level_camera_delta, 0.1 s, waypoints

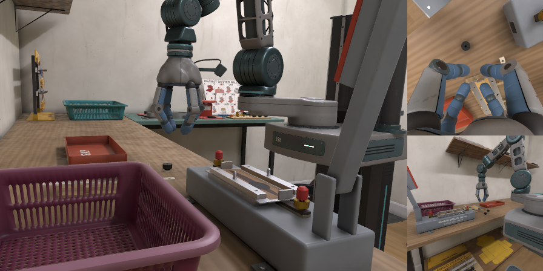R -57 101 803, 0 100 0, -79 0 -62, 34, tips 0 -27 157, 26 0 158, 0 26 157, -27 0 158. Camera 230, 1 15 99, 100 -3 0

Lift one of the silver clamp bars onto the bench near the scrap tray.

R522500448500522500501i500500500m500501500r500500500
